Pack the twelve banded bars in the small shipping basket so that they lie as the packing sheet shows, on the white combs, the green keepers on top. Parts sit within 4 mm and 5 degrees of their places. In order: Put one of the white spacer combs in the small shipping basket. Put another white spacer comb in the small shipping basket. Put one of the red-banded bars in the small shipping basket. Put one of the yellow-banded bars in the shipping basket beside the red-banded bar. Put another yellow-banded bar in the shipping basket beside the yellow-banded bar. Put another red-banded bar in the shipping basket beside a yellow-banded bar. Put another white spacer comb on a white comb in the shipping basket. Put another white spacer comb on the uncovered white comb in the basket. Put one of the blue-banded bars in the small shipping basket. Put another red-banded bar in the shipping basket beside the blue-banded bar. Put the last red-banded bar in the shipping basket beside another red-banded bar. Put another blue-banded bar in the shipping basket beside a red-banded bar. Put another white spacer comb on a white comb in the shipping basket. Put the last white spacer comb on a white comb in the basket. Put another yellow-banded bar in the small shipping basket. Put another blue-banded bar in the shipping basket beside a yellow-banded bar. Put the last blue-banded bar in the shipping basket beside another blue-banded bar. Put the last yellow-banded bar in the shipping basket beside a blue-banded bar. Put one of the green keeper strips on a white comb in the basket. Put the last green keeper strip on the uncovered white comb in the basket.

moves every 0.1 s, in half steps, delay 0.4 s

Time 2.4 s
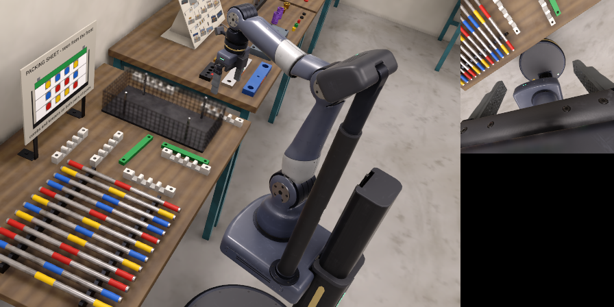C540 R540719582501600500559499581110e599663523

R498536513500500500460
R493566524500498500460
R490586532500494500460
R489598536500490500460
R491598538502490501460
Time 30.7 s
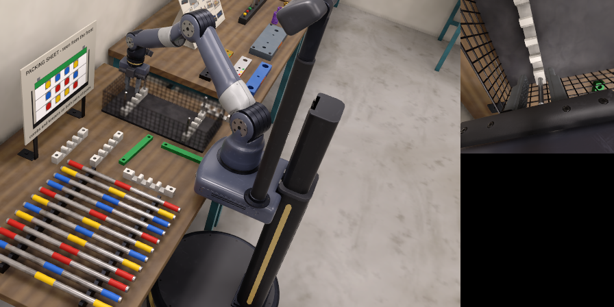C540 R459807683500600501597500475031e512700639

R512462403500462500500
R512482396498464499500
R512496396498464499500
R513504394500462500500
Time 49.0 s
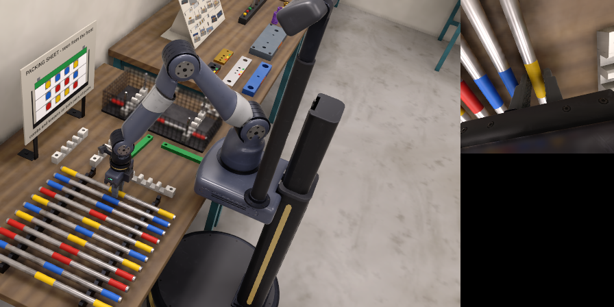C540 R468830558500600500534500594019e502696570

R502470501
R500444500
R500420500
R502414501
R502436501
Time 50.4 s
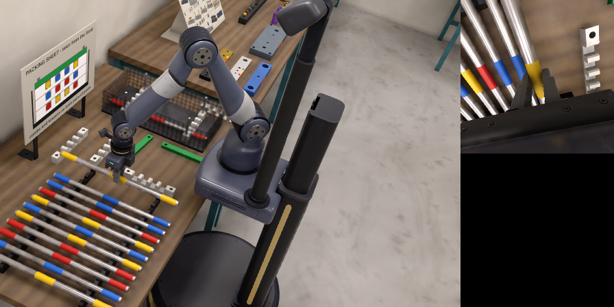C540 R468813558500600500534500594019e513685573

R512404542
R518414561
R521432578
R524448590
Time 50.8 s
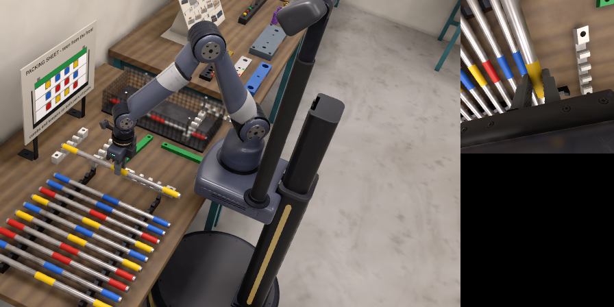C540 R468802560500600500534500594019e518680576

R526464599
R526474602
R528484603
R531492602
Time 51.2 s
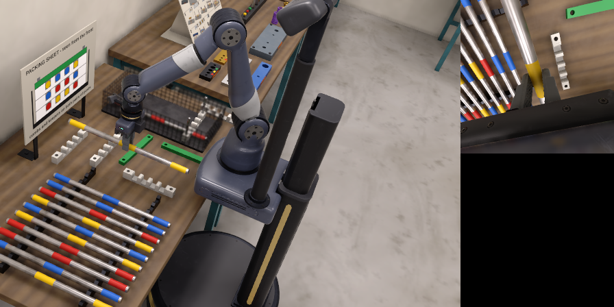C540 R472786574500600500534500594019e532672584

R535494603
R539494601
R542494600
R544496597
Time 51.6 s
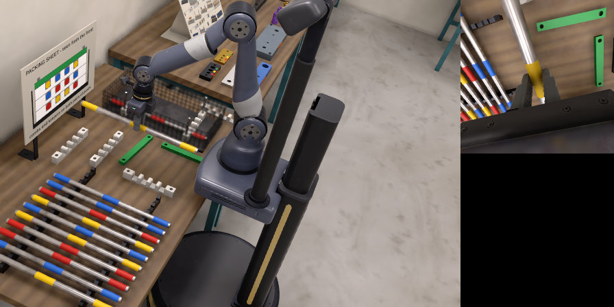C540 R478783595500600500534500594019e540668592

R547496597
R550494596
R553494596
R553496596
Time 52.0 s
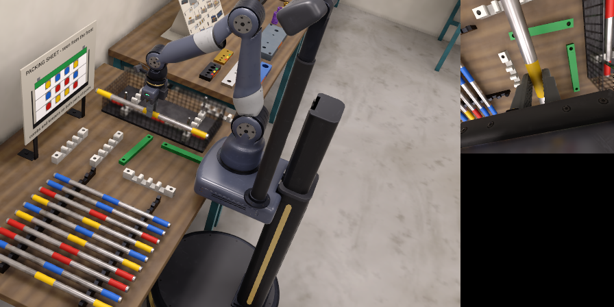C540 R486783616500600500534500594019e545667598

R554496594
R555494592
R556494594
R555496592
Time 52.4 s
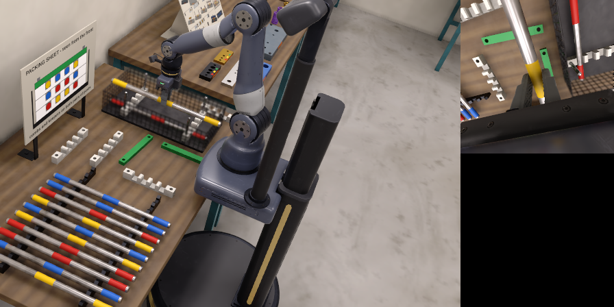C540 R496783637500600500534500594019e548667603

R553496584
R547494572
R535494554
R520496534
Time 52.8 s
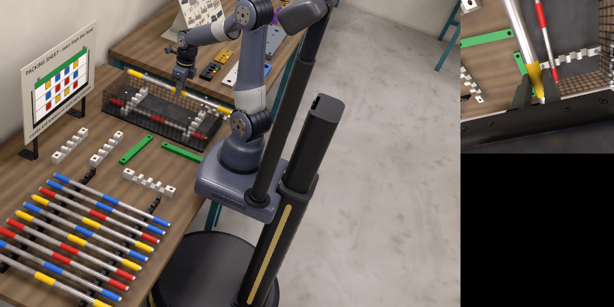C540 R508783656500600499534500594019e550667610

R508496516502500501500
hold
hold
hold
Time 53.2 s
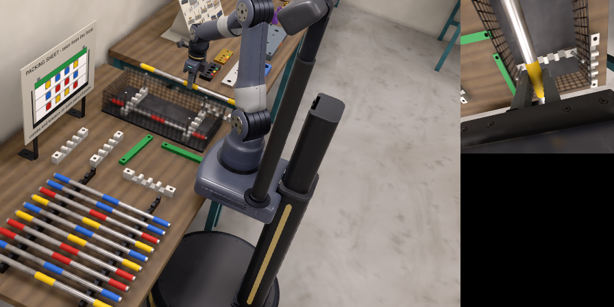C540 R517783670500600500534500594019e551669617

hold
hold
R500494497
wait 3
R485496504
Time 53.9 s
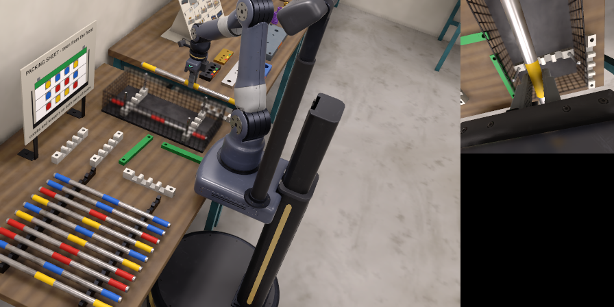C540 R517783671500600500534500594019e552669618

R461504510
R432516516
R415530521
R413548522
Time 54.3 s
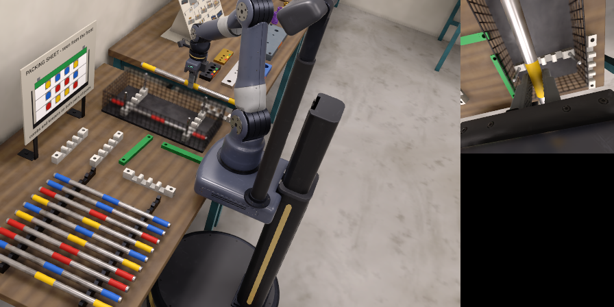C540 R517783671500600500534500594019e551669618

R427562520
R456568511
R480568503
R496564499
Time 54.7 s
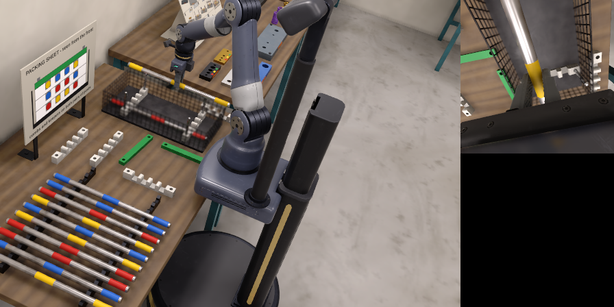C540 R501789675500600500534500594019e543674625

R501562498
R504566498
R504570498
R503564500
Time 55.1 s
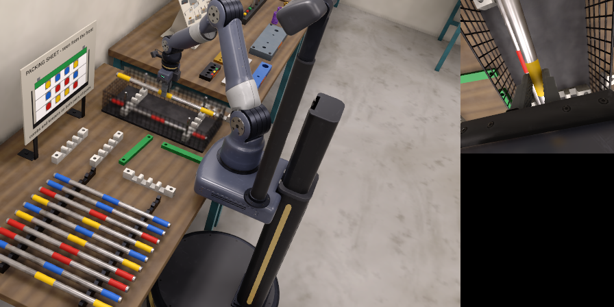C540 R492805677500600500534500594019e531683634

R503554500
R503540500
R504526498
R503508500
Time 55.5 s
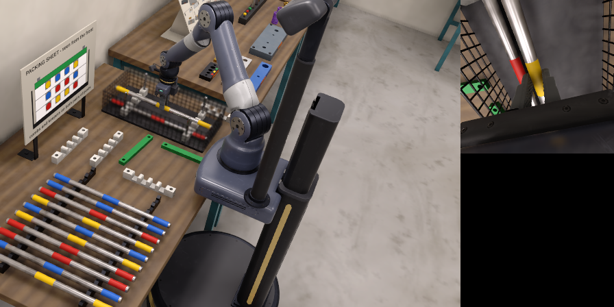C540 R492822677500600500534500594019e525692641

hold
R502504497
hold
R502510497500500500515
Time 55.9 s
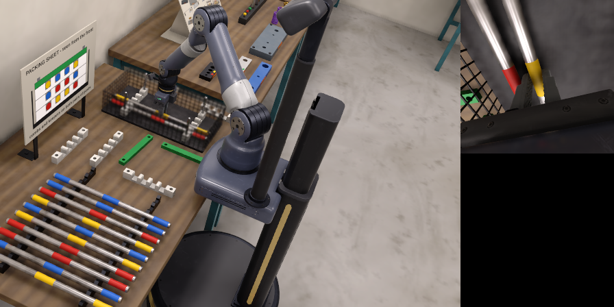C540 R493830677500600500534500594019e521698646

R502510497500500500508
hold
R503498500
hold
hold
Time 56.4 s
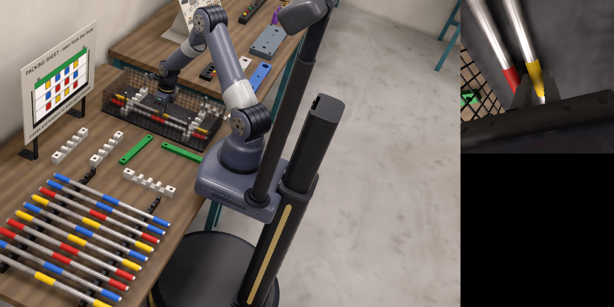C540 R493830677500600500534500594024e521699646

hold
R501480498
R500458497
R499430492
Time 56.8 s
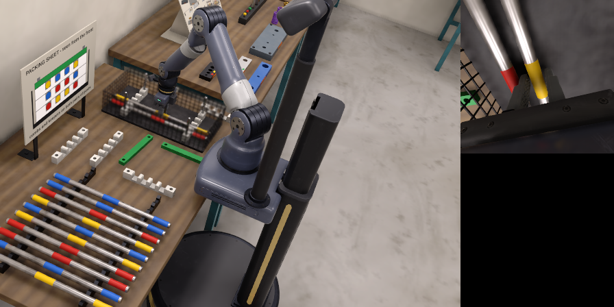C540 R493831677500600500534500594027e520699646

R497410480
R492406460
R488418438498500499500
R481436419
R477454408
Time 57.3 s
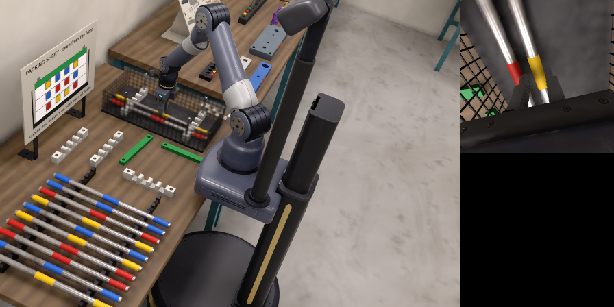C540 R492823677500600500534500594027e523694642

R475468400
R476478398
R475488397
R474494394
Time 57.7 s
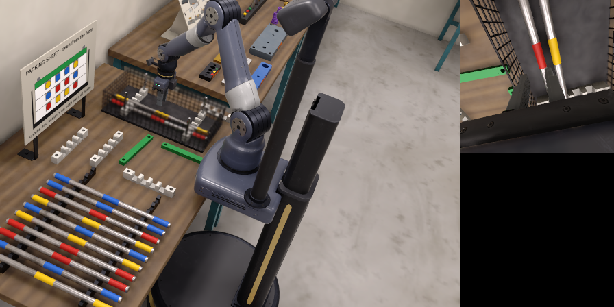C540 R490805664500600500534500594027e529681628

R474498394
R475500397
R476500395
R476500395
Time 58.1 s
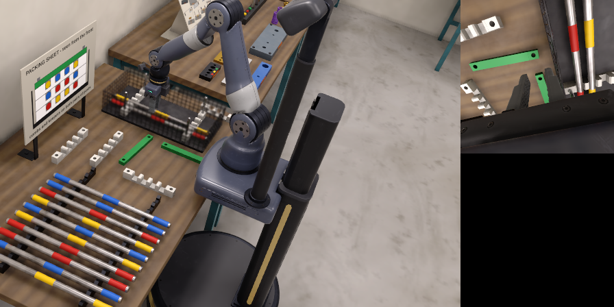C540 R484800643500600501534499594027e529676615

R476500395
R475500397
R475500397
R474500394
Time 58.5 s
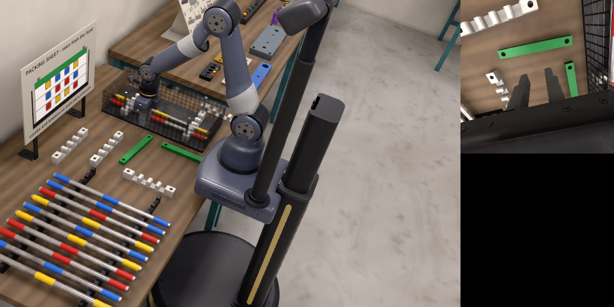C540 R479800620500600501534499594027e527674605

R474500394
R476500395
R474500394
R474500394
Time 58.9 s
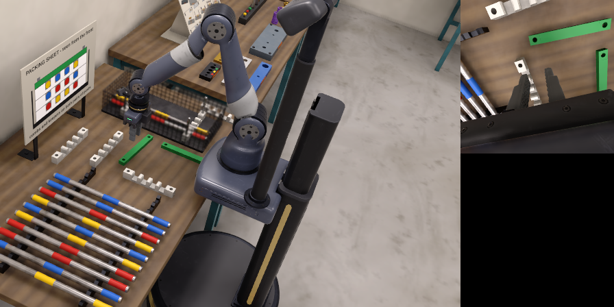C540 R473800597500600501534499594027e525675594

R475500397
R475500397
R475500397
R476500398
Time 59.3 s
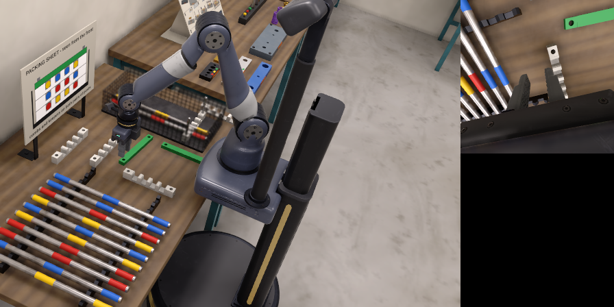C540 R468800574500600501534499594027e521677583

R476498395
R476498398
R478500406
R481500419
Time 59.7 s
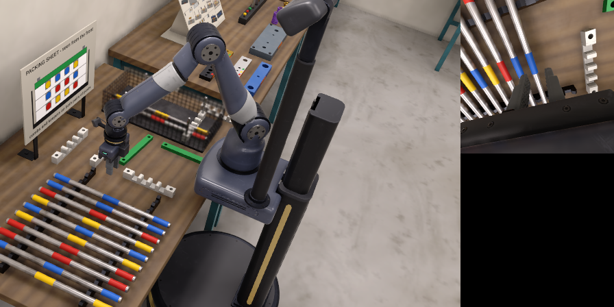C540 R462800551500600501534499594027e517682572

R487498439
R492498463
R496498485
R501498496498500499500
